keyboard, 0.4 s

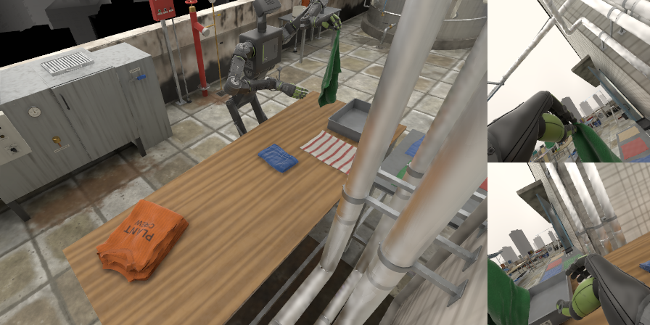R 355 858 1573, 95 31 9, 17 -27 -95, 49, tips 14 15 124, 21 79 126, 4 79 126, -13 79 122, -28 81 110. L 538 532 1705, 68 46 -57, -35 89 29, 0, tips 14 -39 125, 23 -51 126, 4 -51 126, -12 -47 122, -28 -49 109. Base. Camera 1113, -3 68 73, 100 4 0

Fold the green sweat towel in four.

-
